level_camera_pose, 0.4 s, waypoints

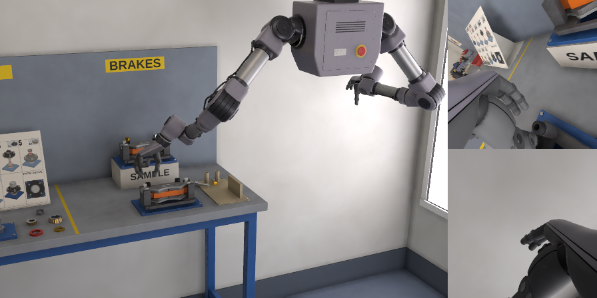R 620 605 2725, -6 90 43, -14 -43 89, 96, tips 15 -12 123, 26 105 124, 5 106 125, -16 106 122, -40 102 103. L -292 807 2174, -2 99 -15, 99 0 -11, 37, tips 15 -21 124, 23 -72 125, 5 -73 125, -11 -40 66, -27 -38 60. Base. Camera 1783, 0 31 95, 100 -1 0
R655651931494590543486457589096t500500500i500500500m500500500r500500500l500500500 L427702794498599485599500489037t500500500i500500500m500500500r500500500l500500500 B500500500

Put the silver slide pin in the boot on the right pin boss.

L427701794498599485599500489038t500503501i500495501m500505498r500500499
